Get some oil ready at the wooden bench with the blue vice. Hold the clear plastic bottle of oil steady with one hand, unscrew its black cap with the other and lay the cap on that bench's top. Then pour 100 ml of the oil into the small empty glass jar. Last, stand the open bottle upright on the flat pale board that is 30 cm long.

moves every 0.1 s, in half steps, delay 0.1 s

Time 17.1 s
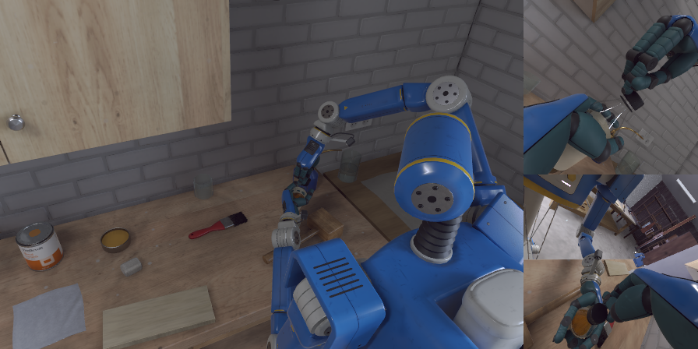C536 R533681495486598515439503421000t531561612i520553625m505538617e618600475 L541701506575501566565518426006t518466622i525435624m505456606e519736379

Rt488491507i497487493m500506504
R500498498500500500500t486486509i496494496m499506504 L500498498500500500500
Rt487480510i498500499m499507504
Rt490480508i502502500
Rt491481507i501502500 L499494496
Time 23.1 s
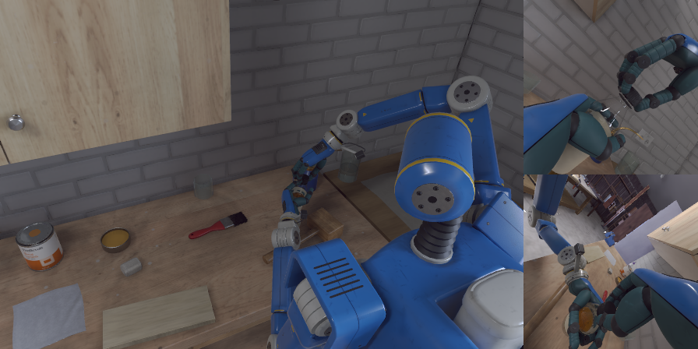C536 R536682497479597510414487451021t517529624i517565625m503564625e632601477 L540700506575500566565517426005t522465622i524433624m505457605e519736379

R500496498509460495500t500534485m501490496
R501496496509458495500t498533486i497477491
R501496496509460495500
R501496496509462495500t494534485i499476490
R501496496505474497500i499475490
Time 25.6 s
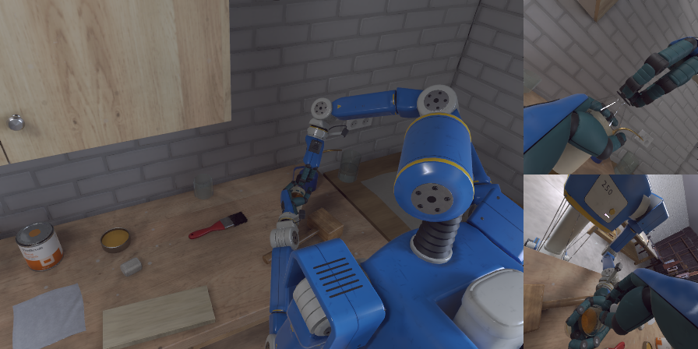C536 R536683497480598510477505403010t515535622i521550620m504572626e617609482 L539700506576499565565516425005t525464621i525430625m505457606e518736379

Rt499477501i500529504m500513499
Rt500482501i500534504m500506499
Rt501490501i499532502m500499499
Ri500508501
Ri500495501
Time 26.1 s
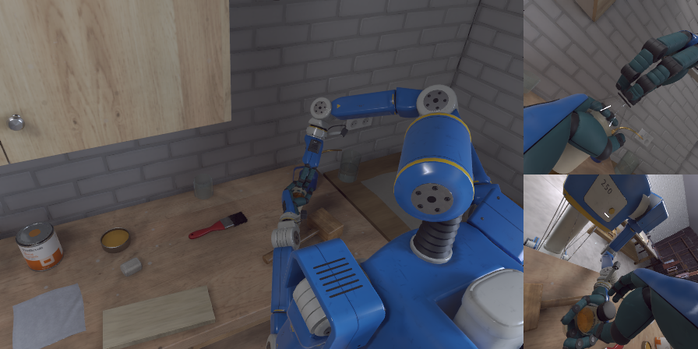C536 R535682497480597510477505403055t514514624i521588625m504581625e616609482 L541701506576500566565517426005t523464621i525430625m505457605e519736379

Ri500491501
L500496498500500502500
R503492496500504502500e501494496
R505480495498512502500
R509468494498518502500
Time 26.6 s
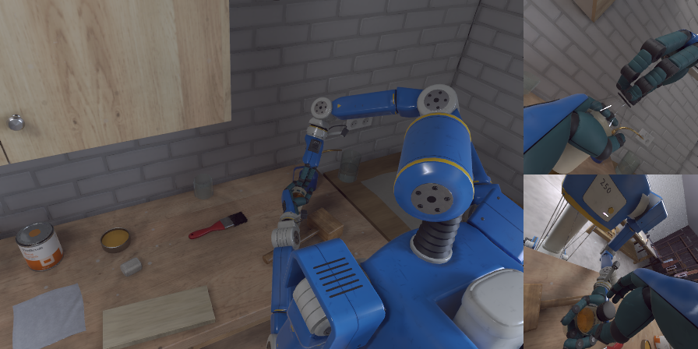C536 R536682497479597510475505403051t515514624i521580626m504580625e616609482 L540701506575501566565518426005t523464621i525430625m505457605e519736379

R509458494495522503500
R509464494495518503500
R505478495498510502500
hold
hold
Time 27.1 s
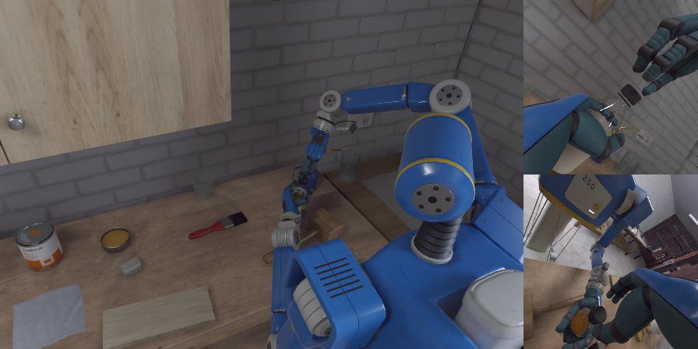C536 R537675496479597510462502407051t515514624i521580626m504580625e622604479 L541700506575501566564518426005t523464621i525430625m505457605e519736379

hold
hold
Rt500499500i500501500m500499500
Rt500494501i499507501m500490497
Rt500485501i497517501m501471479
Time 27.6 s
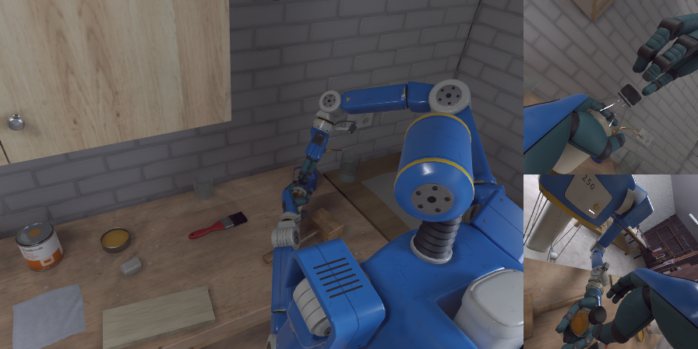C536 R537675497479597510463502407051t515514624i521580626m504579625e622604479 L540701506575501566564518426005t523464621i525430625m505457605e519736379

Rt500478499i495522498m502466460
Rt501481498i496517497m501479461
Rm501492475
hold
Rm500499494
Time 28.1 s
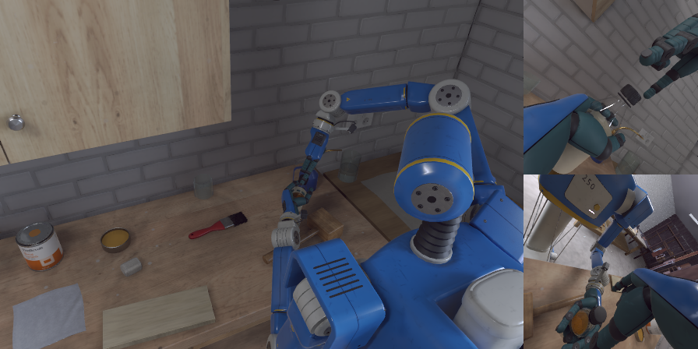C536 R537675497479597510463502407070t515489623i516605624m506544580e622604479 L540701506575501566565518426005t523464621i525430625m505457605e519736379

Rt500499500m500500495
hold
hold
hold
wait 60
R502498498505500509500t500507502i500490502
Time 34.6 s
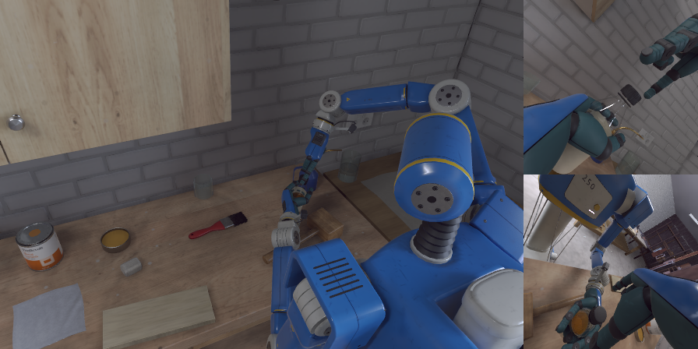C536 R537675497479597510463502407071t515488623i516606624m506543574e622604479 L540701506575501566565518426005t523464621i525430625m505457605e519736379

R505500497507500517500t500513502i500482502
R507504495511500528500t500513501
R507506495514500535500t500510500i500489500
R507508497515500539500i500489500
R507508497515500539500t500504499i500489500
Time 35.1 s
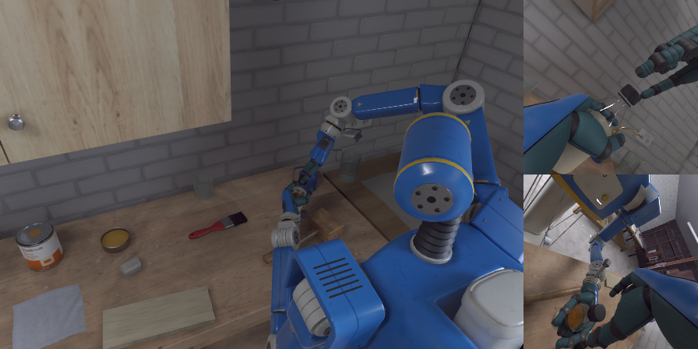C536 R537676497463591517462502407047t516503626i516587626m506543574e631605480 L540701506575501566564518426005t523464621i525430625m505457605e519736379

R505508497515500539500t500508500i500496500
R503510494516498537500t500510500i500495500
R503510494516498537500t500509500
R503510494515498539500t500508500
R505512497515500539500t500510498i501486497m500500499
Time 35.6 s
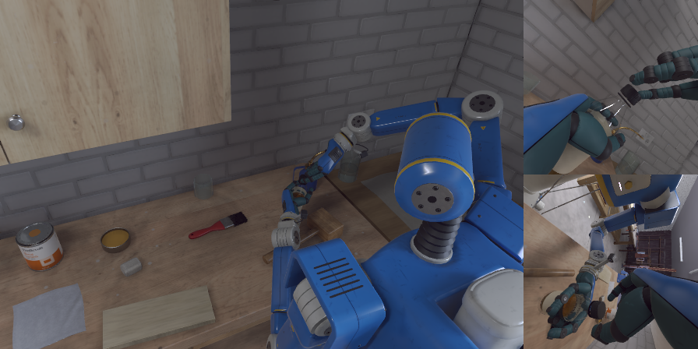C536 R537679497434569529462502407030t515514625i516576626m506543574e647613483 L540701506575501566564518426005t523464621i525430625m505457605e519736379

R503512496513500539500t500502500i499500500m501500500
R503512496515498539500t499500500
R501512496515498539500t500498500m500500501
R501512496515498539500
R501512496515500539500
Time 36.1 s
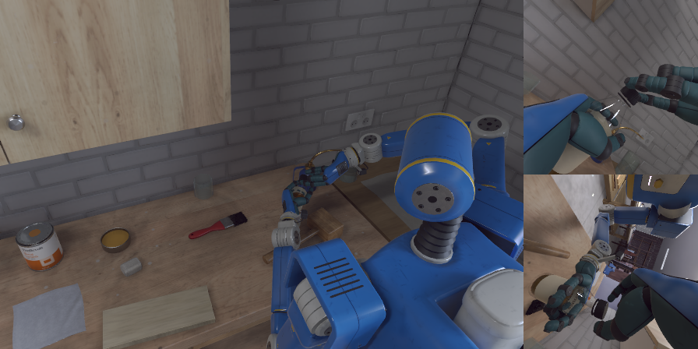C536 R536681497415539535462502407025t515519624i515575626m507543574e661633487 L541701506575501566564518426005t523464621i525430625m505457605e519736379

R501512496516500537500
R501512496516500537500
R500506498510500524500
R500502498504500511500
hold
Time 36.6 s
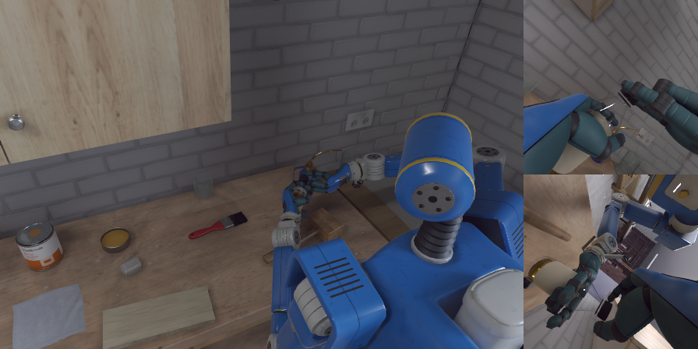C536 R537683497408511538462502408026t515518624i515575626m506543574e668657487 L541701506575501566564518426005t523464621i525430625m505457605e519736379

hold
hold
hold
hold
R498498498
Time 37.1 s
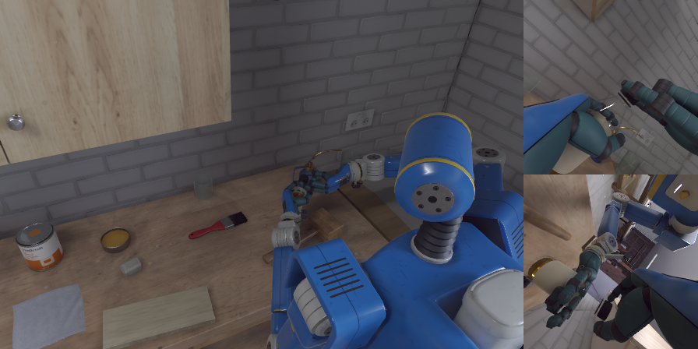C536 R536683497408511538462502408026t515518624i515575626m506543574e668658487 L541701506575501566564518426005t523464621i525430625m505457605e519736379

hold
hold
hold
R501498496t500505500i500493499
R501500496
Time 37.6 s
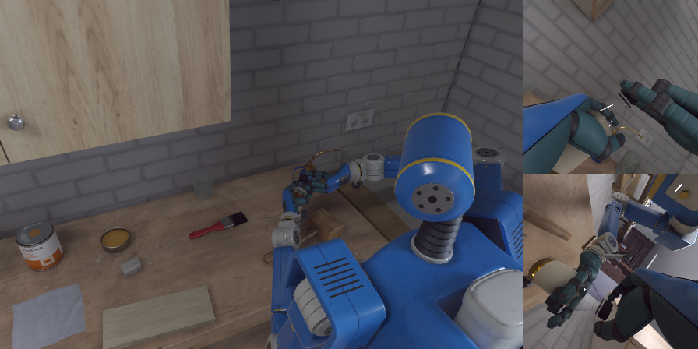C536 R536683497408511538462502408026t515518624i515575626m506543574e668658487 L541701506575501566564518426005t523464621i525430625m505457605e519736379

Ri500494500
Rt500504500i500496500
Ri500496500
Rt499503500i500495500
Rt499504500i500501500
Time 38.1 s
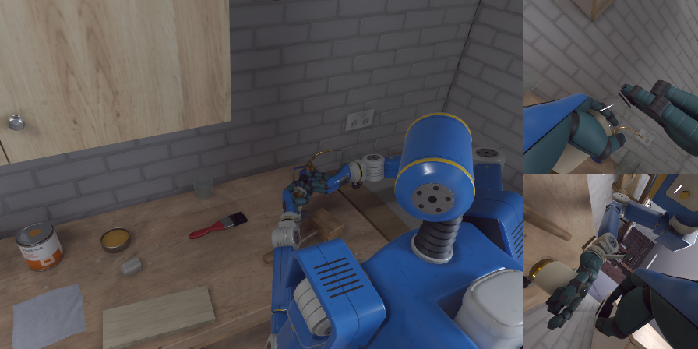C536 R536683497408511538462502408015t516525624i515567625m506543574e668659487 L541701506575501566564518426005t523464621i525430625m505457605e519736379

Rt499500500i500499500
Rt502519494i503479493m500500498
Rt505537484i507461481m500500497
Rt507549472i511452469m500500497
Rm500500497
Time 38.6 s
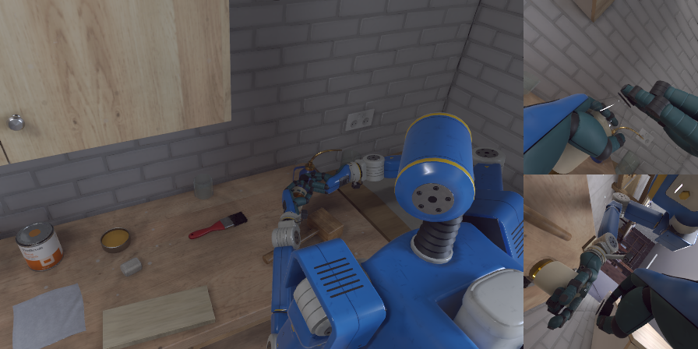C536 R536683497408511538462502408011t516528624i515565625m506543572e668659487 L541701506575501566564518426005t523464621i525430625m505457605e519736379

Ri511452468m500500497
Rm500500497
Rm500500497
hold
Rt506545474m500500497
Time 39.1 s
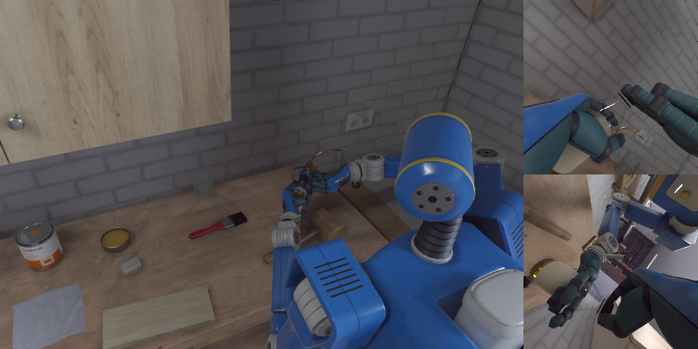C536 R536683497408511538462502408009t515531623i515567625m506543568e668659487 L541701506575501566565518426005t522464621i525431625m505457605e519736379

R500496498502494500500
R500496498502486498500t507545474m500500497
R500496500505476497500
R500496502507466497500e469478517
R500496502507460497500m500501499
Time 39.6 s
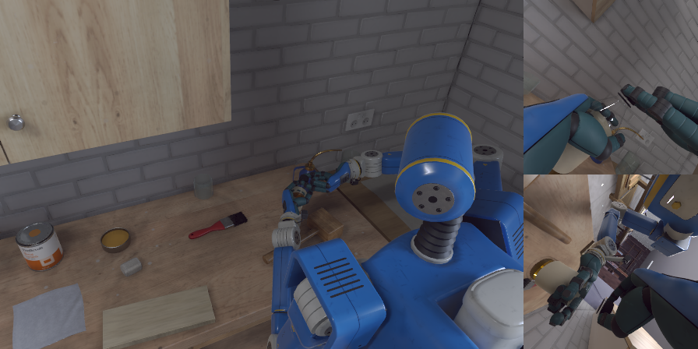C536 R536683497405511528472504404009t516531623i515568625m507543564e666657488 L541701506575501566565518426005t522464621i525431625m505457605e519736379

R500496502507460495500t506543475i512448467
R500498500507468495500
R498496498504480499500
Rt504541477i512447466
hold
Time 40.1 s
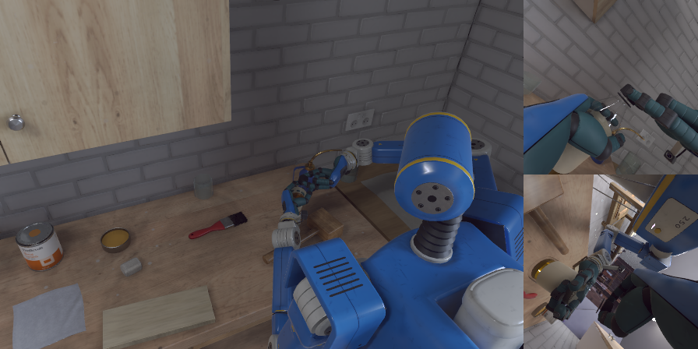C536 R537683498401513505496509401008t517534622i514569625m506544563e659654491 L540701506575501567565518427005t522464621i525431625m505457605e520736379

hold
R499496496502484498500
R498496500505468497500 L502496498
R496498501507458495500
R494498501507456495500t503539478i512446465
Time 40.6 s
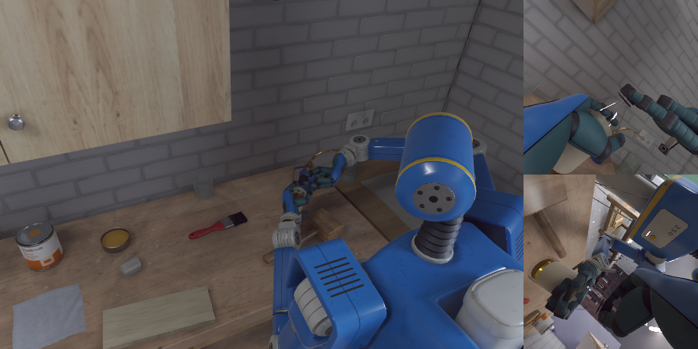C536 R537683498401514493509512401006t517535622i515568625m506544563e655654492 L540701506574500567566518427005t523464621i525431625m505457605e520736379

R492496501509456495500
R494494501509456495500
R492494501507458495500t505538477i510454472
R490496498507462497500t505536478i510455473m500501500
R490496496504474499500t504532482i508460478
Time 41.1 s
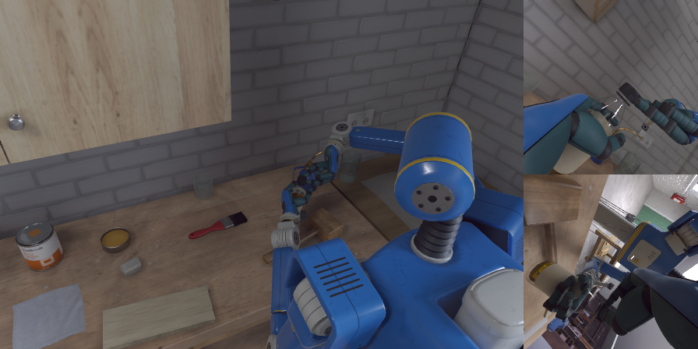C536 R537683499411519460544516411000t517538621i516562624m506544563e637654496 L540700506575499566565518426005t523464621i525430625m505457606e519736379

Rt503528485i507464481
Rt502524488i506469484m500500501
Rt502521491i505473488m500499502
Rt501516493i504478490m500499503
R499496496500506500500t500512495i503482492e506496499
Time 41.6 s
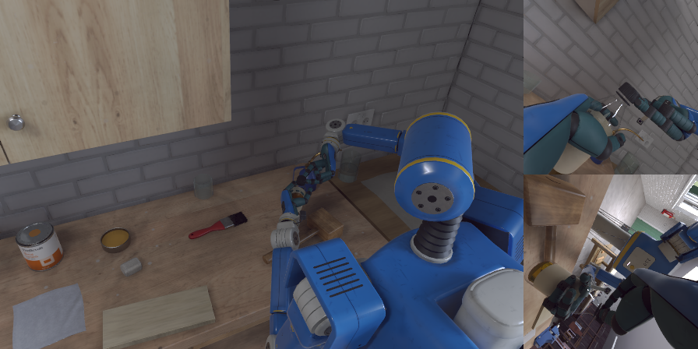C536 R537683499414520453551517416000t517537622i516560624m507544564e631654496 L540700506575499566565518426005t523464621i525430625m505457606e518736379

R508494499498514502500t499497500i501498498m500501503e529490499
R518492501497524506500t499479502i500518501m500500504e557496498
R524492500494532509500t498474503i499525502m500497506e576500493
R525496496494536511500t499476502i499524501m500498505e585506489
R516502489494538513500t500488500i500511500m500500505
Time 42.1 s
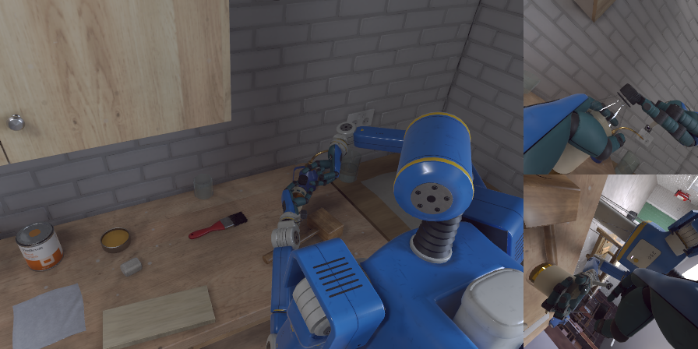C536 R540682500407516468535516408029t515516625i515579626m507542571e641653495 L540701506575501566564518426005t523464621i525430625m505457606e519736379

R509504485493538515500t500496500i500503500
R505506483493538517500
R503504482495536517500i500499500
R503506480495536517500
R503504480495536515500
